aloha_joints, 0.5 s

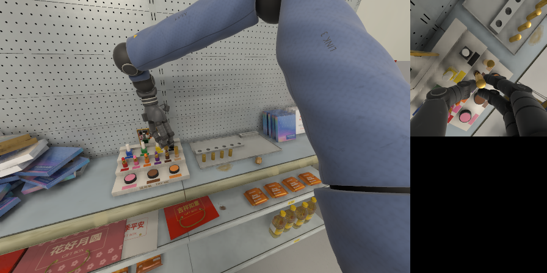R joints 136 11 -123 99 -71 44 -48, 712 -15 130, -9 -12 -99, -81 -58 14, 5, tips 0 -14 176, 15 19 178, -15 8 174. Torso joints 527. Base. Head -18 28. Camera 143 -31 451, 84 -27 -47, -31 -95 0
[2.370, 0.197, -2.153, 1.726, -1.237, 0.776, -0.833, 0.03, 0.000, -0.014, 0.176, 0.015, 0.019, 0.178, -0.015, 0.008, 0.174, 0.527, 0.000, 0.000, 0.000, -0.316, 0.487]

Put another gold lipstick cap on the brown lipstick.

[2.355, 0.231, -2.132, 1.771, -1.204, 0.713, -0.783, 0.00, 0.000, -0.005, 0.172, 0.015, 0.004, 0.172, -0.015, 0.009, 0.175, 0.527, 0.000, 0.000, 0.000, -0.315, 0.487]
